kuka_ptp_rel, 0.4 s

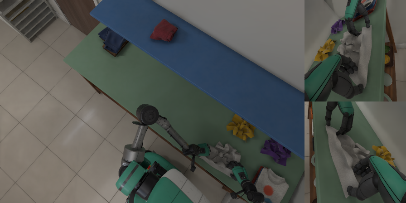R joints 86 96 -89 127 98 -38 -25, 422 -274 16, 3 4 -100, 67 74 5, 39, tips 15 20 124, 21 74 125, 4 74 125, -13 75 121, -28 77 109. L joints 123 24 -123 125 48 -38 72, 399 -63 15, 2 -3 -100, -60 80 -3, 38, tips 16 -21 124, 21 -74 125, 4 -74 125, -13 -75 121, -28 -77 109. Torso joints 162. Base. Camera 218 193 1219, 21 17 -96, 60 -80 0

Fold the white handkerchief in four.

R: PTP_REL {A1 -0.37, A2 4.79, A3 -3.63, A4 1.15, A5 10.20, A6 9.20, A7 -12.26}
R: GRIP(47.4)
L: PTP_REL {A1 0.25, A2 -0.32, A3 -0.17, A4 -0.47, A5 0.92, A6 0.35, A7 -0.66}
L: GRIP(23.5)
L: SET_thumb({thumb_x -1.1, thumb_y 1.6, thumb_z 0.0})
